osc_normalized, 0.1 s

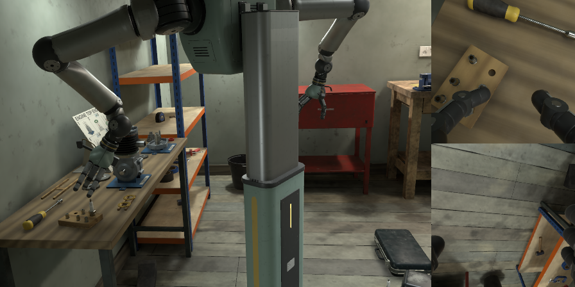R 94 -634 202, 26 5 -96, 62 76 21, 117, tips 0 -68 145, 23 67 147, 0 67 147, -23 67 147. L 407 364 119, 38 43 -82, 75 -66 0, 40, tips 0 38 145, 23 -103 129, 0 -20 147, -23 -103 129. Base. Camera -784 1034 596, 64 -72 -27, -76 -65 -5

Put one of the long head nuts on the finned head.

[0.000, 0.000, 0.000, 0.000, 0.000, 0.000, -0.87, 0.000, 0.000, 0.000, 0.000, 0.000, 0.000, 0.000, 0.000, 0.000, 0.000, 0.000, 0.000, -0.024, 0.048, -0.059, 0.006, -0.002, 0.052, 0.58, 0.000, -0.022, 0.000, 0.000, 0.000, 0.000, 0.000, 0.010, 0.001, 0.000, 0.000, 0.000, 0.000, 0.000, 0.000]
